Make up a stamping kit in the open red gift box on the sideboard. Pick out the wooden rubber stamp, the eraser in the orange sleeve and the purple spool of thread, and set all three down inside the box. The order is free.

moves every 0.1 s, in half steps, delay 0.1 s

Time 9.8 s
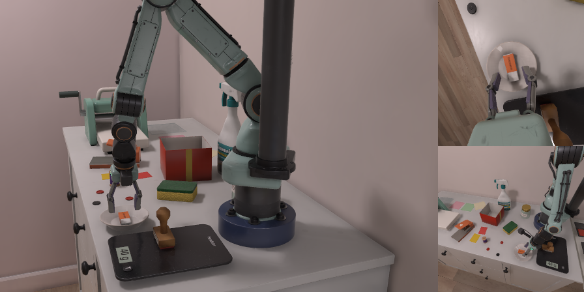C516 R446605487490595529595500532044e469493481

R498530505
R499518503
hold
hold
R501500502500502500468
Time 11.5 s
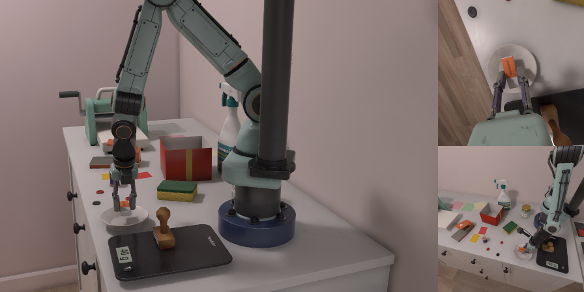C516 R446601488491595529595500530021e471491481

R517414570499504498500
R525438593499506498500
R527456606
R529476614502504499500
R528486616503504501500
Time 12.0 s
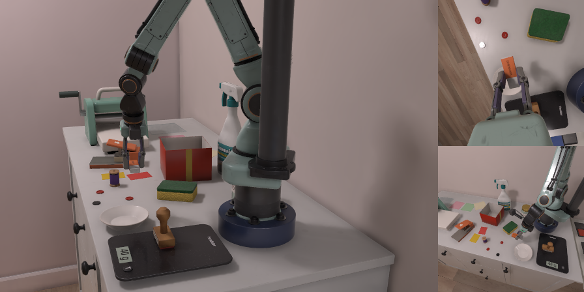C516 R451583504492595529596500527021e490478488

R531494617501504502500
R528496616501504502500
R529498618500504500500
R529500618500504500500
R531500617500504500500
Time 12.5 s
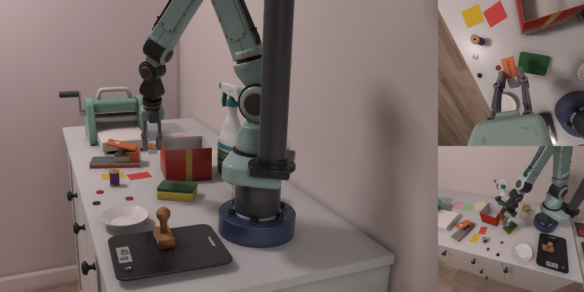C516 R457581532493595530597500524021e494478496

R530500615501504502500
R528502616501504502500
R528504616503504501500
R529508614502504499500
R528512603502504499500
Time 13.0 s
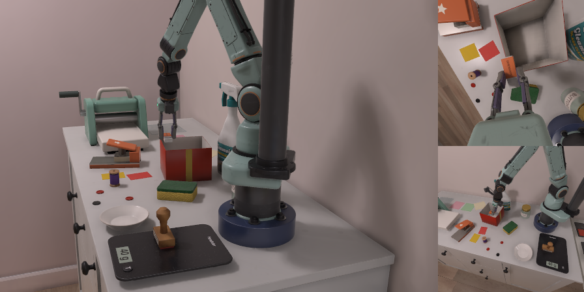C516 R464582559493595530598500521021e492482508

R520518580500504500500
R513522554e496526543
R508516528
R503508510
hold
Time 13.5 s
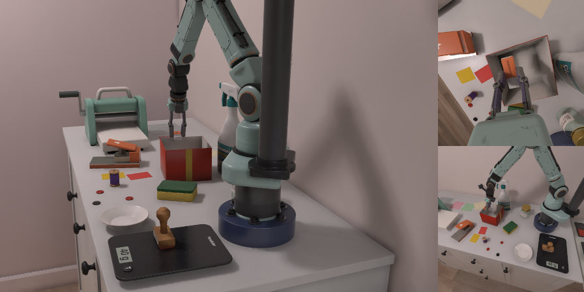C516 R469586576494595530598500519021e490488519

R500500500
hold
R500504500
R500530500
R500558500
R500582500
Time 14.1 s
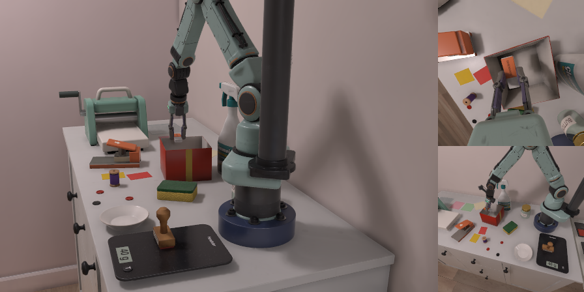C516 R469589577494595530598500519021e490489520

R502590499
R502584499
R502572499
R500552500
R500536500
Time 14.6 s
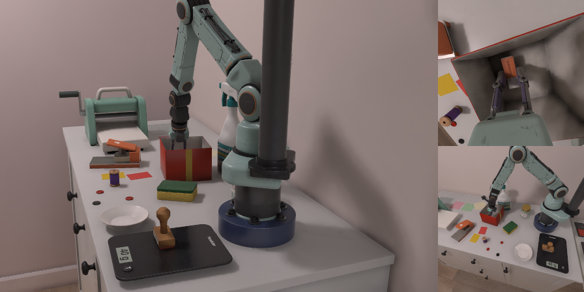C516 R469608576494595530598500519021e483500528

R498520501
R500512500500500500516
hold
hold
hold
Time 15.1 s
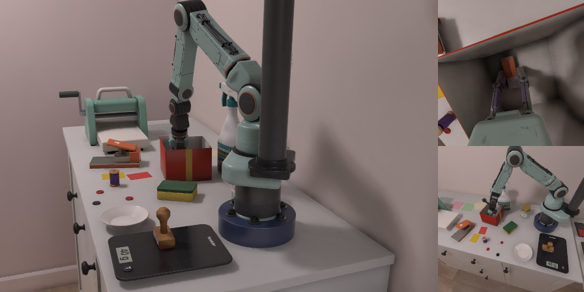C516 R469612577494595530598500519027e481504531

hold
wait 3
R500472500
R500442500
R498408501
R498392501500498500500
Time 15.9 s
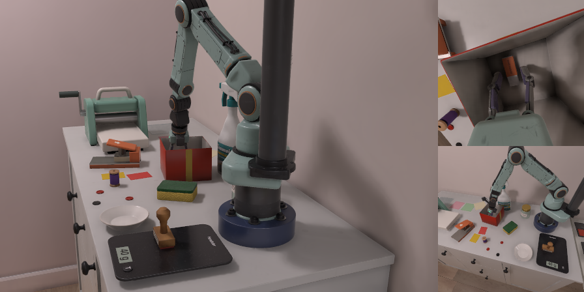C516 R469607577494595530598500519037e483501529

R500386500502494499500
R498392496503488501503
R483408486503486501500
R467428472501484502505
R442452452500484500500
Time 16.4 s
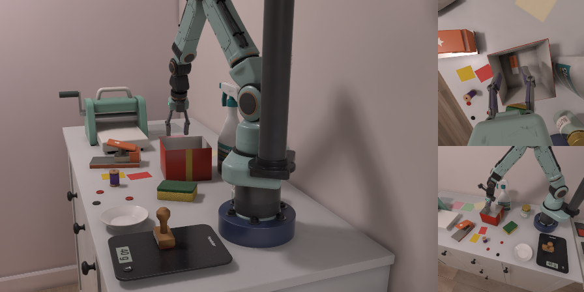C516 R468583576492595531597500525040e491486517

R424470434502482499500
R412484425503482501500
R408496422503480501504
R409506424503480501500
R408518427503480501500e467512486
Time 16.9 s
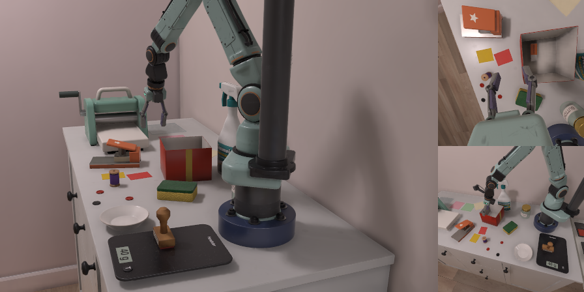C516 R451575561487594531592500538046e490483507

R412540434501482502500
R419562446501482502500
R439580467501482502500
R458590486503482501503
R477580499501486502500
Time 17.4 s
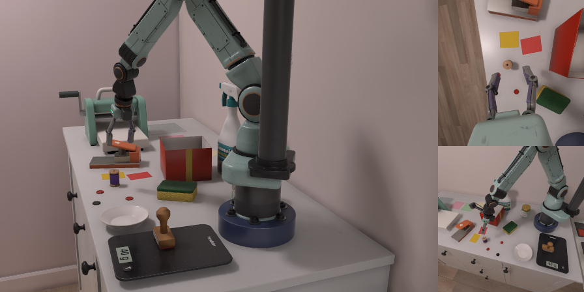C516 R432586548482594530586500552046e479489506

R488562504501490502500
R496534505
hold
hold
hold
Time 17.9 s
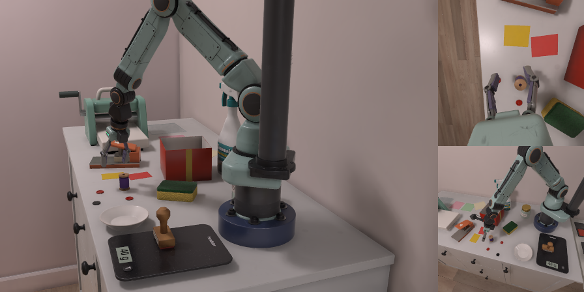C516 R429598548479593530582500558049e472497510

hold
hold
R521500484
R539502468499502498500
R553508456
R552518456497504499500
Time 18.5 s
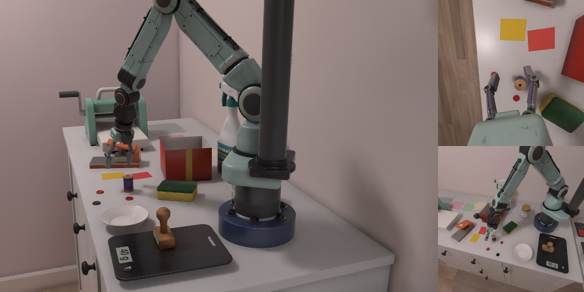C516 R433599544480593529582500557049e473495509

R538536473
R518550491
R503550501
R497540504
R497522504
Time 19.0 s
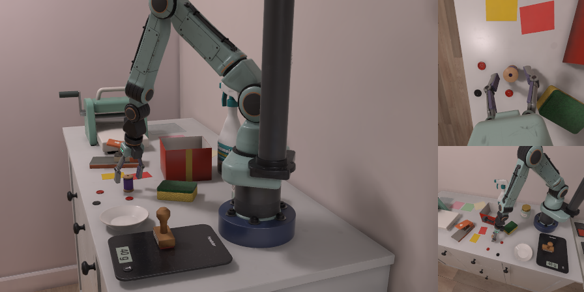C516 R439608540480594529583500556049e471497509

hold
hold
R500500500500500500469
hold
hold
hold
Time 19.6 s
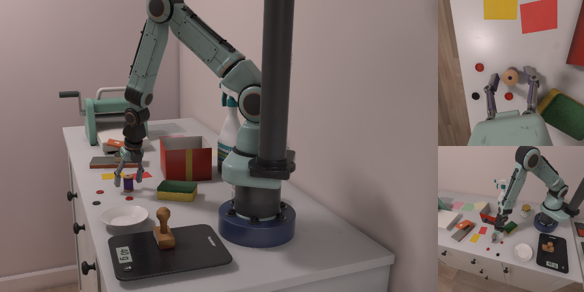C516 R439609540480594529583500556049e469499510

hold
hold
hold
hold
R500472500500502500490
R500440500500506500500
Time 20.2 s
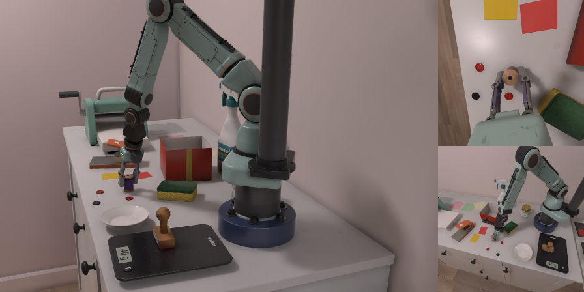C516 R439609540480594529583500556026e469499510

R502406504500512500500
R507392510500518500500
R522392529500522500500
R539404547499524498500
R557428569499524498500
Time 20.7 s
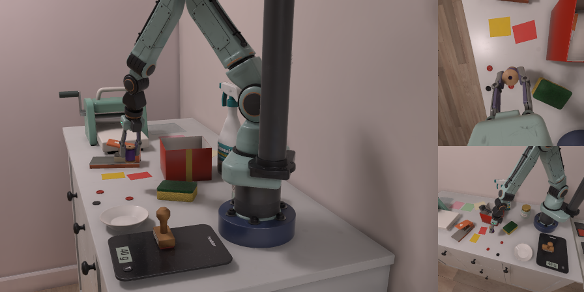C516 R441587543484594531589500545025e480487504

R569450581500522500500
R576472591502522499500
R578486594502522499500
R579498596500524500500
R581504595500522500500e517512548
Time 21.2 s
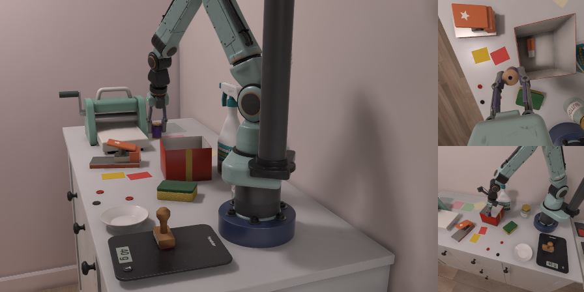C516 R458578563490594533596500528025e490482507

R576508591500522500500
R569512583502520499500
R556518566502518499500
R537522544500512500500
R519518524
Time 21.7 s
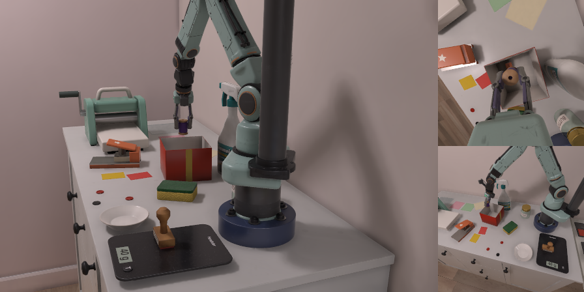C516 R474581582496594534599500512025e493486518

hold
hold
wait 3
R499528498
R500558500
R502584499
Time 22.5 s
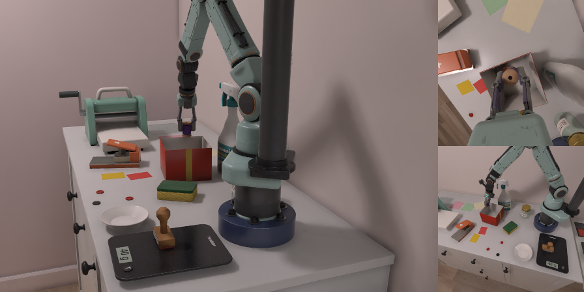C516 R475584584496594534599500511025e492488521

R502590499
R501584497
R499572498
R500554500
R500538500
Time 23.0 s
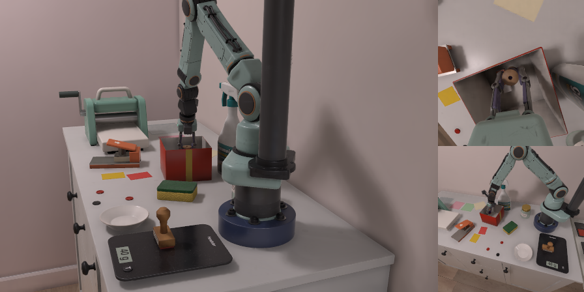C516 R475603583496594534599500511025e486499530

R500520500
R500510500500502500517
hold
hold
hold
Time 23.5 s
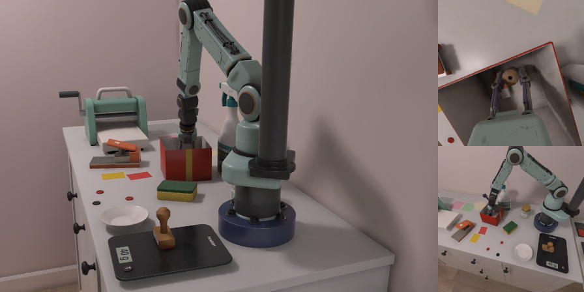C516 R475608583497594534599500510026e484503532

hold
hold
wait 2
R500470500500498500500
R498440496500496500500
R492408486501494502500
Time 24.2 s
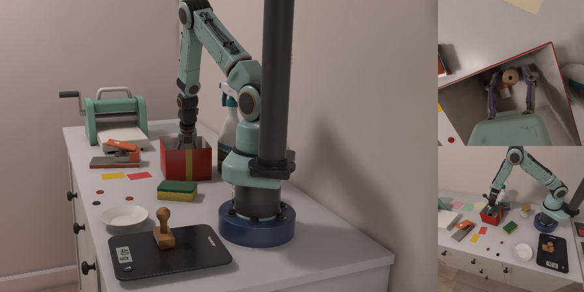C516 R475607583497594534599500510043e484502531

R486398469499494503500
R472406444499492503500
R460426421500492500500
R450454402500492500500
R447474392500492500503
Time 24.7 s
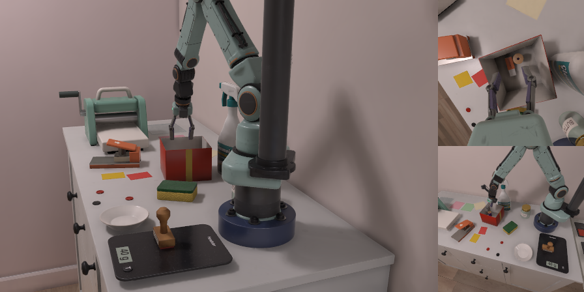C516 R471586574493594534599501516043e490487517

R448488387499492498503
R452492385499492498500
R457494382499492498500
R465494380500492500500
R473494378500492500500
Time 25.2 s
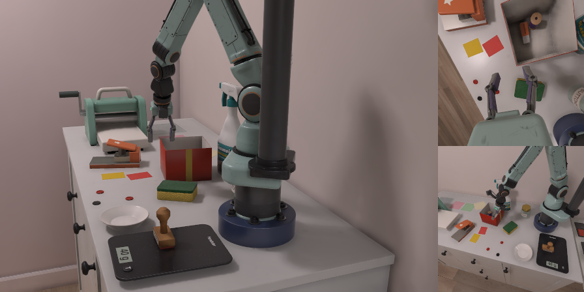C516 R459582548492594534598500522046e491480502

R479494377499492498500
R486494376499492498500
R495494376501492497500
R504494376501492497500
R511496376499492498503
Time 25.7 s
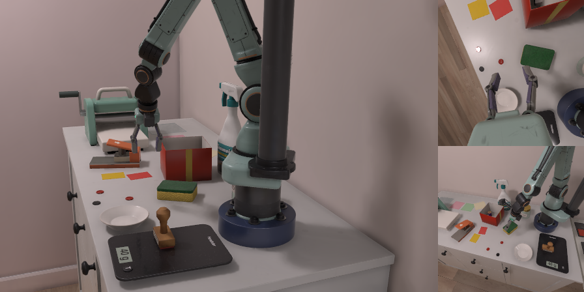C516 R455581519490594534596500528046e494477490

R520494376499492498500
R528494378499492498500
R533494380500492500500
R539496382500492500500
R547498384498492501500
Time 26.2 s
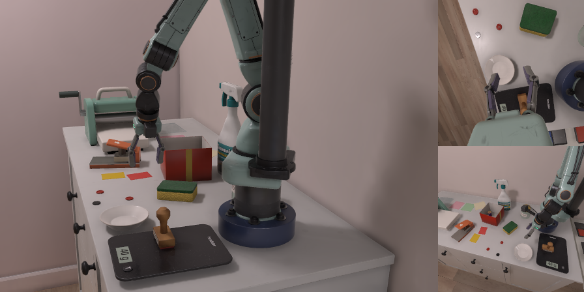C516 R459579490489594533594499535049e499475481

R550500385497492499500
R549512392497492499500
R543524402498492501500
R531538431498494501500e452522465
R516542462498496501500
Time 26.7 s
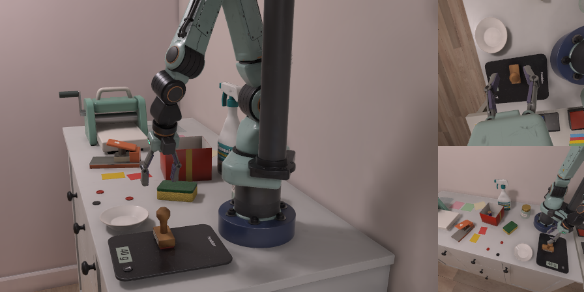C516 R470581464486594532591499541049e499476473

R506532486
hold
hold
hold
R499516503
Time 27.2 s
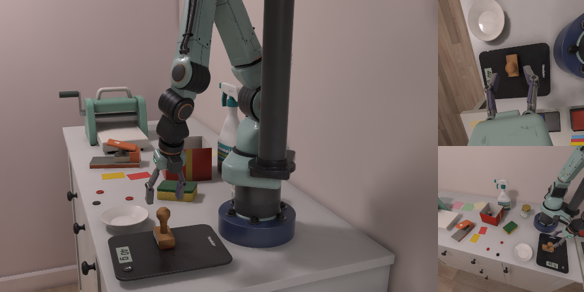C516 R472587459485594531590500543049e492480469

R497532506
R496544509
R496544509
R498536505
R497526504
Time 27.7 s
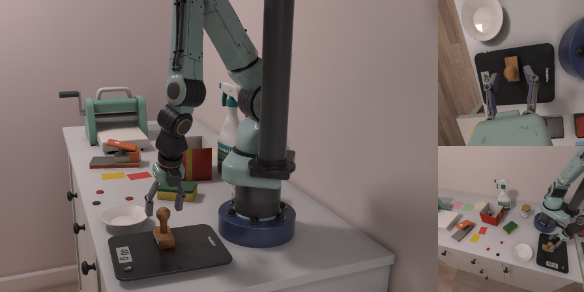C516 R471595461485594531590500543049e485484466

hold
hold
R500500500
R500500500500500500470
hold
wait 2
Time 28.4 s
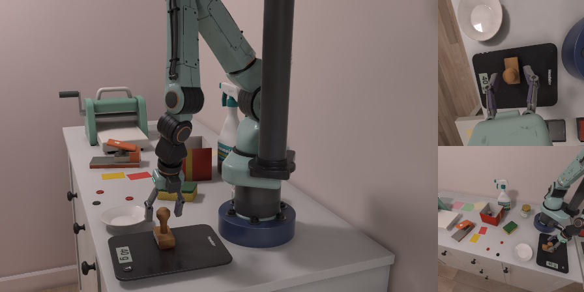C516 R471597461485594531591500543049e481487464

hold
hold
hold
hold
R500470500500502500490
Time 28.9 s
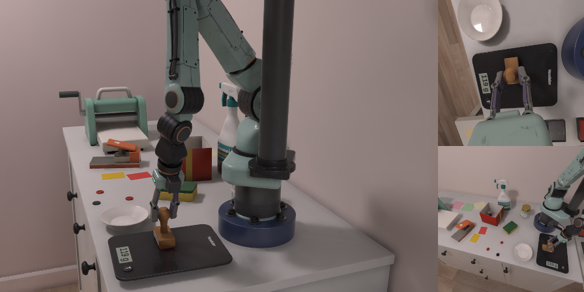C516 R471597461485594531591500543026e481487464

R500438500
R498404505502504499500
R493388513501506497500
R483388536501508497500
R471402561501508497500
